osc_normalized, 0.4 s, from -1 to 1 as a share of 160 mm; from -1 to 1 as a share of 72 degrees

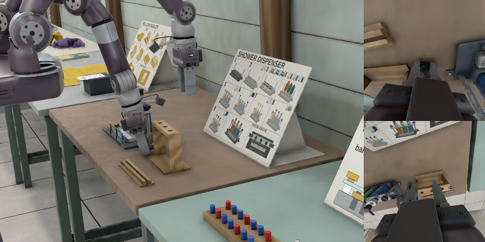R 478 -226 211, -1 0 -100, -7 -100 0, 40. L 369 -115 16, 19 -8 -98, 37 93 0, 25. Base. Camera -170 -1814 615, 35 89 -28, 92 -38 -7

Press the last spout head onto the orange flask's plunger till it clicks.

[0.000, 0.000, 0.000, 0.000, 0.000, 0.000, 0.16, -0.014, 0.007, 0.058, 0.002, 0.005, 0.007, 0.69, 0.000, 0.000, 0.000]
